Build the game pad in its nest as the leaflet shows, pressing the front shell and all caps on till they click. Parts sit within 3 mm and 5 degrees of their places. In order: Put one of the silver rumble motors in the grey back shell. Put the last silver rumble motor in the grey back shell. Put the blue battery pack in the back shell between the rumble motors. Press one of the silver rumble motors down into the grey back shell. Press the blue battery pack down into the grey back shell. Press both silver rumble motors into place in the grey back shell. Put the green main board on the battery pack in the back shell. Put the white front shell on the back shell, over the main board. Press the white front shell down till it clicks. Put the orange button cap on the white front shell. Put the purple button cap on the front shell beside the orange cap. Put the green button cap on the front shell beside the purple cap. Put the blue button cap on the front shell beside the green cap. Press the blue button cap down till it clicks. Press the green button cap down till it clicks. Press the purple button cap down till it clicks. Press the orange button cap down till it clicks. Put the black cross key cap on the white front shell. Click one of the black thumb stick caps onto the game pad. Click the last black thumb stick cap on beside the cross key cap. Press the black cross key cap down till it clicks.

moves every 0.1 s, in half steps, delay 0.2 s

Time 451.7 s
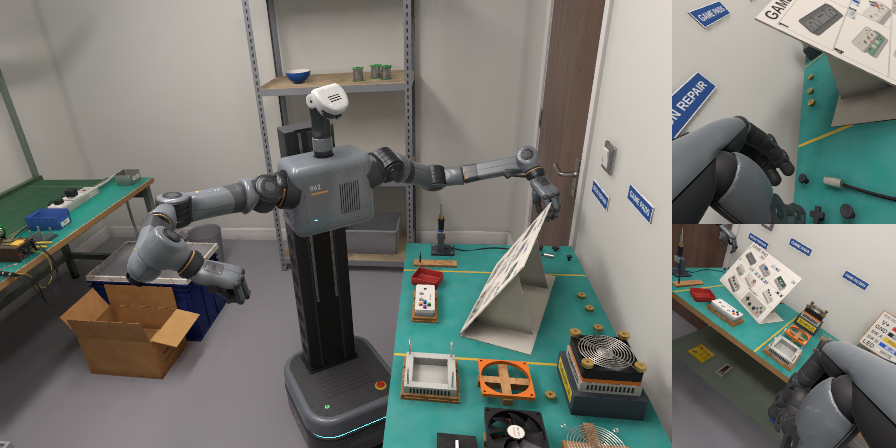C526 R427662485509598517600491495000t524544580i524548624m506544575r487540567e376631557 L674703633508599491472511595031t517476624i526430625m506430625r487460567e585674689

L540574494508494510500
L531554506505496504500
L522532511
L511514508
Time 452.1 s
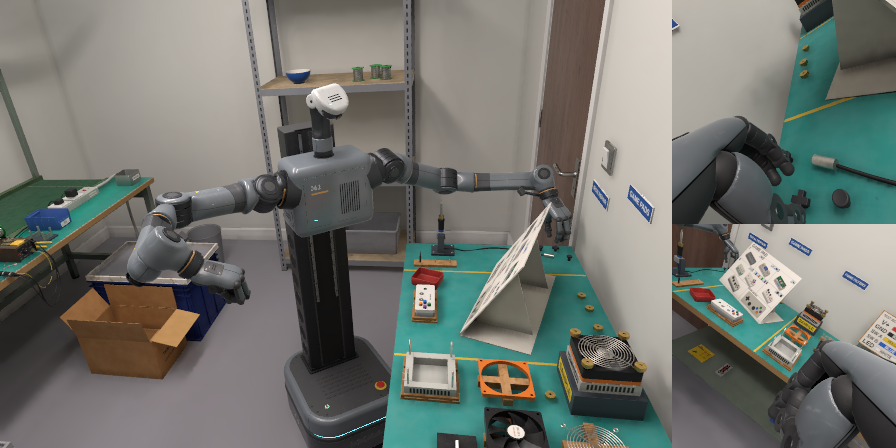C526 R428662485509598517600491495000t524544580i524548624m506544575r487540567e376631557 L681716632501600495469505595031t517476624i526430625m506430625r487460567e592673678

hold
L500500500
hold
L499502498500498500500
L498510492500494500500
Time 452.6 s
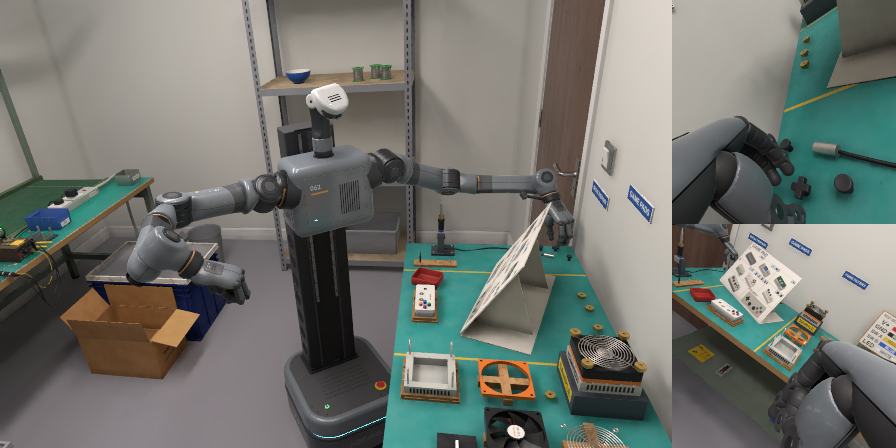C526 R427662485509598517600491495000t524544580i524548624m506544575r487540567e376631556 L683718633502600495468505595031t517476624i526430625m506430625r487460567e593673676

L496520484500490500500
L494526485500492500500
L497526490500494500500
L498522496
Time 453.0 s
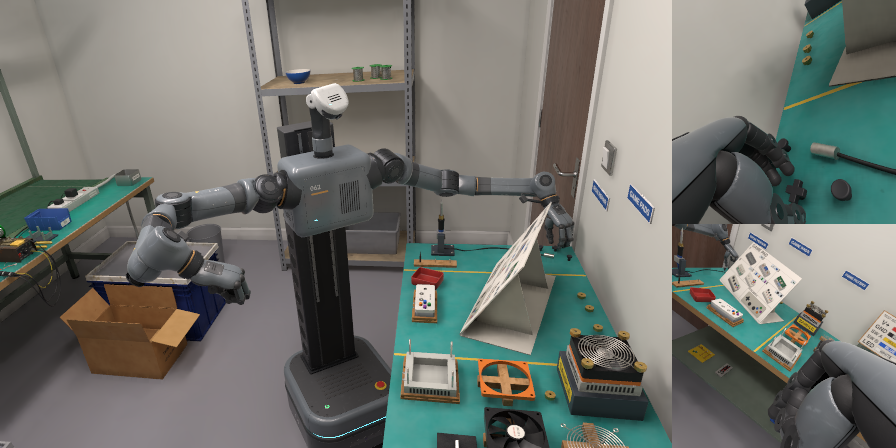C526 R427662485509598517600491495000t524544580i524548624m506544575r487540567e376631556 L682722630502600495463505593031t517476624i526430625m506430625r487460567e591675677

L499518498
hold
hold
hold
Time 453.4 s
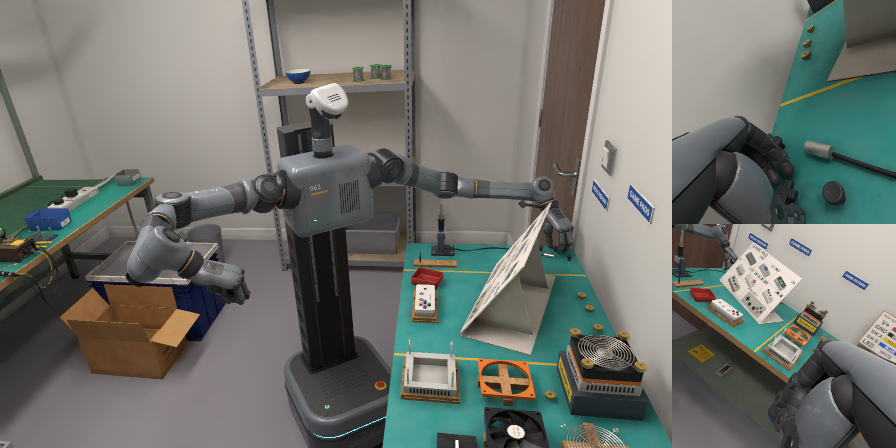C526 R427662485510598517599491495000t524544580i524548624m506544575r487540567e376631556 L682724630502600495462505592031t516477624i526430625m506430625r487460567e591676676

hold
L500500504500502500500t500495500i500505500m500504500
L498490505500504500500t500492500i499507500m500506500
L499488503498504501500i499507500
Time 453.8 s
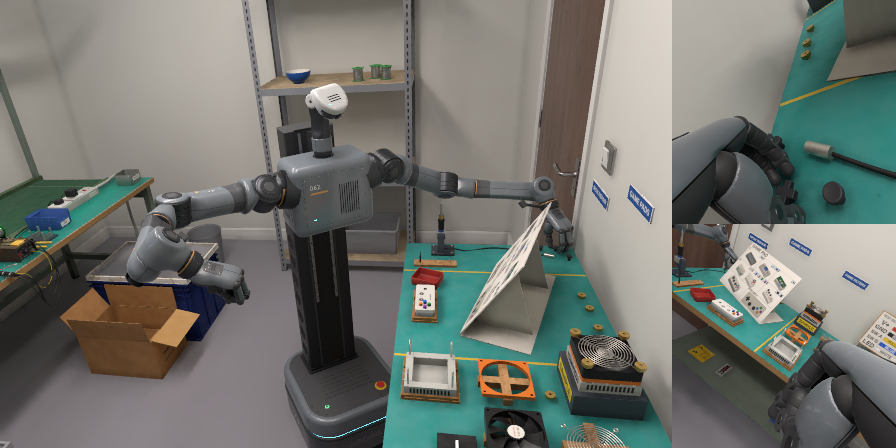C526 R427662485509598517600491495000t524544580i524548624m506544575r487540567e376631556 L682724630502600496463505593027t517475624i525432625m506432625r487460567e591676676

Lt500494500i499507500m500506500
Lt500495500i499507500m500506500
Lt500500499i500502499m500503499
Lt501493498i500504498r500500499
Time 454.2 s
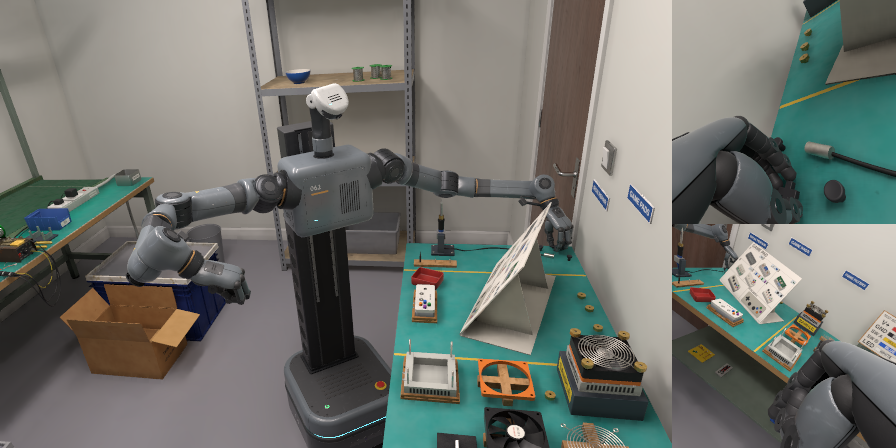C526 R427662485509598517600491495000t524544580i524548624m506544575r487540567e376631556 L682723630502600495464505593017t516470624i525438626m506437625r487460567e591676677

Lt502487496i500505497m500503497r500500497
Lt502484496i499507498m500505498
Lr500500497
Li499508498m500506498r500500497
